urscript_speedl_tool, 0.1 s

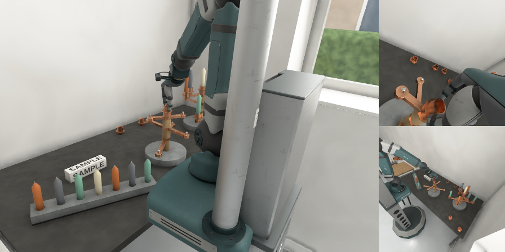R -65 349 983, 0 100 0, -36 0 93, 17, tips 15 25 124, 16 71 126, 6 45 70. Base. Camera 1342, 3 40 92, 100 -7 0

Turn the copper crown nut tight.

speedl(in_tool([0.000, 0.000, 0.000, 0.00, 0.00, 0.00]), a=5)
rq_move(225)
set_thumb([-0.052, 0.040, 0.000])
set_index([0.049, -0.044, 0.000])
set_middle([0.000, 0.000, 0.000])
set_base([0.000, 0.000, 0.00])
